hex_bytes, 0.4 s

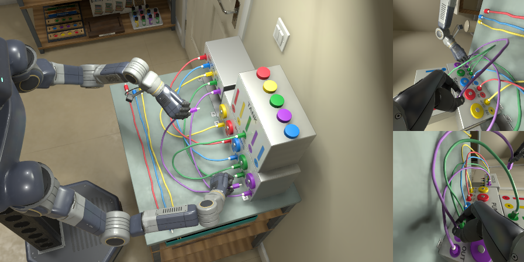R 203 1287 503, 68 70 21, -29 0 96, 0, tips 16 37 125, 16 57 126, 7 45 63, -10 43 56, -22 41 51. L 35 1125 725, 69 67 27, -36 -1 93, 0, tips 15 -38 124, 16 -57 125, 7 -45 63, -11 -43 56, -22 -41 51. Base. Camera 2194, 5 87 50, 100 -6 0

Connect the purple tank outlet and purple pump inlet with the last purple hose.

7DE7FC840800800800FFF7F37C481F7F283B81F8008007F28008008008008008007EA7DE7F783180880EFFF800800800800800800800800800800800800800800800800800800
